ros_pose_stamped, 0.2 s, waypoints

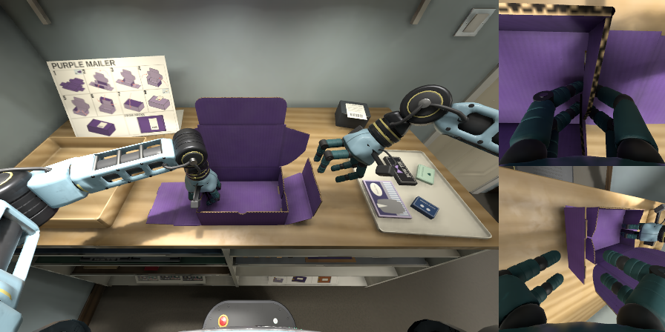R 429 -198 149, -1 56 -83, -1 83 56, 52, tips 19 -34 117, 19 34 117, -19 34 117, -19 -34 117. L 430 130 18, 5 0 -100, -2 100 0, 0, tips 19 9 130, 19 -3 129, -19 -5 130, -19 7 130. Base. Head 0 49. Camera 131 -1 509, 66 0 -75, 0 -100 0
right_pose: {position: {x: 0.4289, y: -0.1982, z: 0.1491}, orientation: {x: 0.007, y: -0.956, z: -0.295, w: 0.002}}
right_gripper: {position: 0.0522}
right_thumb: {thumb_x: 0.0186, thumb_y: -0.0342, thumb_z: 0.1170}
right_index: {index_x: 0.0186, index_y: 0.0342, index_z: 0.1171}
right_middle: {middle_x: -0.0186, middle_y: 0.0339, middle_z: 0.1169}
right_ring: {ring_x: -0.0186, ring_y: -0.0340, ring_z: 0.1170}
left_pose: {position: {x: 0.4296, y: 0.1299, z: 0.0180}, orientation: {x: -0.008, y: 1.000, z: 0.001, w: 0.024}}
left_gripper: {position: 0.0000}
left_thumb: {thumb_x: 0.0188, thumb_y: 0.0091, thumb_z: 0.1298}
left_index: {index_x: 0.0186, index_y: -0.0030, index_z: 0.1287}
left_middle: {middle_x: -0.0186, middle_y: -0.0051, middle_z: 0.1298}
left_ring: {ring_x: -0.0186, ring_y: 0.0071, ring_z: 0.1304}
base: {forward: 0.0000, left: 0.0000, turn_left: 0.000}
head: {pan: 0.000, tilt: 0.849}

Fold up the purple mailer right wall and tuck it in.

right_pose: {position: {x: 0.4289, y: -0.2276, z: 0.1066}, orientation: {x: 0.007, y: -0.925, z: -0.379, w: 0.002}}
right_gripper: {position: 0.0520}
right_thumb: {thumb_x: 0.0186, thumb_y: -0.0343, thumb_z: 0.1169}
right_index: {index_x: 0.0186, index_y: 0.0344, index_z: 0.1168}
right_middle: {middle_x: -0.0186, middle_y: 0.0344, middle_z: 0.1168}
right_ring: {ring_x: -0.0186, ring_y: -0.0345, ring_z: 0.1170}
left_pose: {position: {x: 0.4294, y: 0.1295, z: 0.0169}, orientation: {x: -0.008, y: 1.000, z: 0.000, w: 0.024}}
left_thumb: {thumb_x: 0.0189, thumb_y: -0.0188, thumb_z: 0.1127}
left_index: {index_x: 0.0186, index_y: 0.0316, index_z: 0.1000}
left_middle: {middle_x: -0.0186, middle_y: 0.0322, middle_z: 0.0998}
left_ring: {ring_x: -0.0186, ring_y: -0.0323, ring_z: 0.0990}
head: {pan: -0.002, tilt: 0.847}
